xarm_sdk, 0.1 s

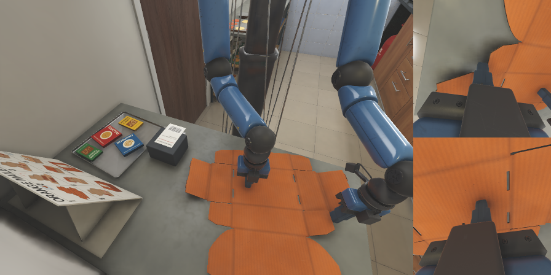R 445 -65 15, 0 -1 -100, -5 -100 1, 0. L 558 178 37, 0 -21 -98, -5 -98 21, 0. Base. Camera 791 -179 610, -68 -6 -73, -6 100 -2
right.set_servo_cartesian([444.6, -65.5, 14.9, 179.7, 0.0, -3.0])
right.set_gripper_position(0)
left.set_servo_cartesian([557.6, 177.7, 37.5, 168.1, -0.4, -3.0])
left.set_gripper_position(0)
base.move(0.0, 0.0, 0.0)

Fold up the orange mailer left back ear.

right.set_servo_cartesian([444.0, -65.8, 5.7, 179.9, 0.3, -2.8])
left.set_servo_cartesian([558.1, 164.4, 47.8, 160.6, -0.2, -3.0])
base.move(-0.2, -0.1, 0.0)
